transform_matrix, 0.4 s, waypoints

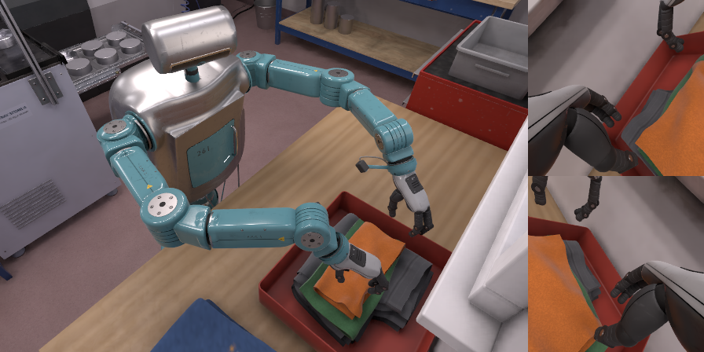R 730 -104 173, 8 3 -100, 91 41 8, 50, tips 15 15 125, 21 79 126, 4 80 125. L 740 102 187, 8 -1 -100, -95 31 -8, 52, tips 15 -13 125, 22 -80 126, 4 -81 126. Base. Camera 780 -483 867, -44 51 -74, 76 65 0
right matrix: -0.415 0.907 0.076 0.730 0.910 0.414 0.028 -0.104 -0.006 0.081 -0.997 0.173; gripper: 0.050; thumb: 0.015 0.015 0.125; index: 0.021 0.079 0.126; middle: 0.004 0.080 0.125
left matrix: -0.307 -0.948 0.081 0.740 -0.952 0.307 -0.011 0.102 -0.014 -0.080 -0.997 0.187; gripper: 0.052; thumb: 0.015 -0.013 0.125; index: 0.022 -0.080 0.126; middle: 0.004 -0.081 0.126
base: 0.000 0.000 0.000

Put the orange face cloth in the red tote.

right matrix: -0.305 0.949 0.080 0.689 0.952 0.304 0.025 -0.126 0.000 0.084 -0.996 0.205; gripper: 0.062; thumb: 0.015 0.008 0.125; index: 0.021 0.085 0.126; middle: 0.004 0.085 0.125
left matrix: -0.228 -0.970 0.083 0.700 -0.974 0.228 -0.009 0.129 -0.011 -0.083 -0.997 0.215; gripper: 0.066; thumb: 0.015 -0.007 0.125; index: 0.022 -0.087 0.126; middle: 0.004 -0.087 0.126
